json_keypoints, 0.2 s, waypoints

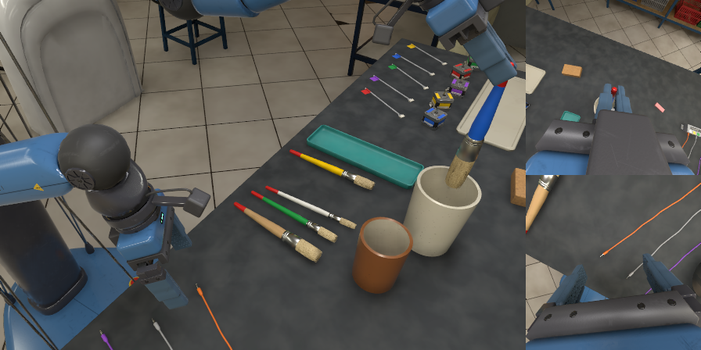R 541 -36 97, 26 11 -96, 57 -82 7, 94. L 848 298 349, 74 7 -67, 9 -100 0, 9. Camera 814 -255 606, -36 62 -69, 87 50 0
{"right": {"points": [509.6, -48.3, 212.1, 508.3, 11.0, 93.2, 573.5, -82.2, 100.7]}, "left": {"points": [759.7, 289.6, 429.1, 849.8, 283.2, 348.7, 847.1, 312.5, 348.7]}}

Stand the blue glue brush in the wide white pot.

{"right": {"points": [509.5, -48.2, 212.2, 508.3, 11.0, 93.3, 573.5, -82.2, 100.9]}, "left": {"points": [763.5, 296.4, 392.9, 853.3, 293.7, 312.6, 851.3, 315.6, 312.6]}}
